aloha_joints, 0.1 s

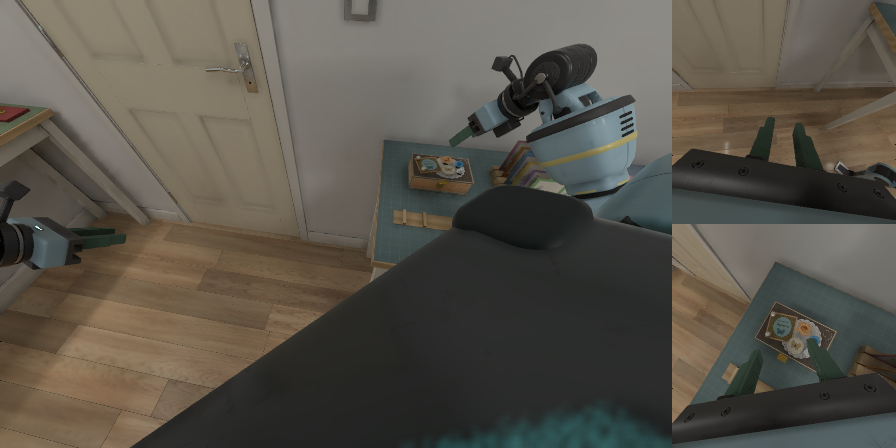R joints 19 56 39 107 -121 97 -3, 419 -610 191, 50 -8 -86, -7 -100 5, 62. L joints 93 40 -72 75 -82 53 -37, 660 184 120, 34 -60 -73, -87 -49 0, 27. Torso joints 434. Base. Head -34 53. Camera 160 -42 534, 50 -34 -80, -56 -83 0
[1.622, 0.704, -1.253, 1.303, -1.430, 0.929, -0.645, 0.24, 0.335, 0.985, 0.679, 1.869, -2.110, 1.687, -0.060, 0.56, 0.434, 0.000, 0.000, 0.000, -0.600, 0.921]

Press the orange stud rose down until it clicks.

[1.621, 0.703, -1.254, 1.302, -1.431, 0.928, -0.645, 0.24, 0.298, 0.895, 0.783, 2.006, -2.164, 1.681, 0.034, 0.60, 0.434, 0.000, 0.000, 0.000, -0.600, 0.921]
